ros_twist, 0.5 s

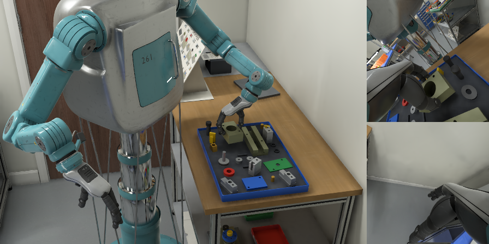R 287 -482 1093, 0 0 -100, 100 0 0, 96, tips 15 -12 123, 21 106 124, 4 106 125. L 266 249 939, 1 1 -100, 61 79 1, 52, tips 16 -12 125, 24 -79 125, 7 -79 125. Base. Camera 949 -1106 1888, -47 71 -52, 84 55 -1

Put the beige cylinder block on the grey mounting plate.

right_twist: {linear: {x: 0.000, y: 0.000, z: 0.000}, angular: {x: 0.00, y: 0.00, z: 0.00}}
right_gripper: {position: 0.096}
right_thumb: {thumb_x: 0.000, thumb_y: 0.000, thumb_z: 0.000}
right_index: {index_x: 0.000, index_y: 0.000, index_z: 0.000}
right_middle: {middle_x: 0.000, middle_y: 0.000, middle_z: 0.000}
left_twist: {linear: {x: 0.013, y: 0.210, z: 0.084}, angular: {x: 0.00, y: 0.00, z: 1.24}}
left_gripper: {position: 0.038}
left_thumb: {thumb_x: 0.000, thumb_y: 0.000, thumb_z: 0.000}
left_index: {index_x: 0.000, index_y: 0.000, index_z: 0.000}
left_middle: {middle_x: 0.000, middle_y: 0.000, middle_z: 0.000}
cmd_vel: {linear: {x: 0.000, y: 0.000}, angular: {z: 0.000}}
